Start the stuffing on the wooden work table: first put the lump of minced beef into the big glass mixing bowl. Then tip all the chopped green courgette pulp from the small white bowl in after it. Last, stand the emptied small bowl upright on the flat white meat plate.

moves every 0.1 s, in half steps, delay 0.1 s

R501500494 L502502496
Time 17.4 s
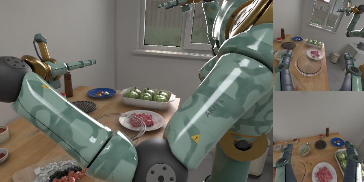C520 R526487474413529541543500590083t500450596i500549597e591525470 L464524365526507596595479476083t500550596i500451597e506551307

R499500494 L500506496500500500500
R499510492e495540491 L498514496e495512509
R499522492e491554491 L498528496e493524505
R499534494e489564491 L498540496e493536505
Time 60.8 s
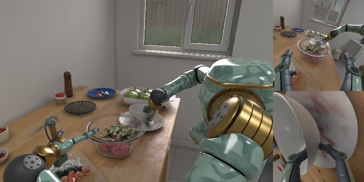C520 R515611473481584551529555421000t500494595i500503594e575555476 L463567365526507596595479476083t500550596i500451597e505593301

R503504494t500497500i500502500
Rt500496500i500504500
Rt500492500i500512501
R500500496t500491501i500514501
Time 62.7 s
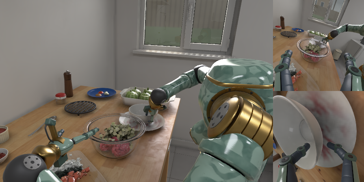C520 R516608472481583552528555422029t500480596i500520596e575554476 L463567365526507596595479476083t500550596i500451597e505593301

R507406471494500497500t500490500i500510500
R508410469492500497500
R507428471492500497500
R505448476494500497500i500503500
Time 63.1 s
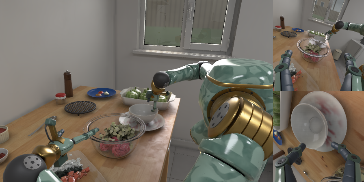C520 R517589467483586549529552420045t500471596i500527596e576550476 L464567365526507596595479476083t500550596i500451597e505593301

R502472484
hold
hold
hold
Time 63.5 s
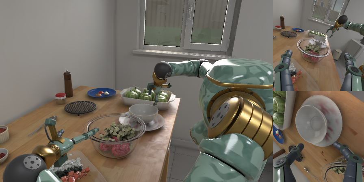C520 R518582465483587547530549418049t500470596i500530596e575549477 L463567365526507596595479476083t500550596i500451597e505593301

hold
hold
hold
hold
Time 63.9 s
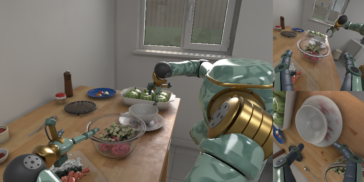C520 R518582465483587547530549418050t500470596i500530596e575549477 L464567365526507596595479476083t500550596i500451597e505593301

hold
hold
hold
hold
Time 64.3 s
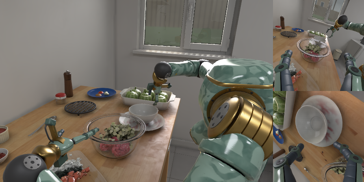C520 R518582465483587547530549418050t500470596i500530596e575549477 L464567365526507596595479476083t500550596i500451597e505593301

done
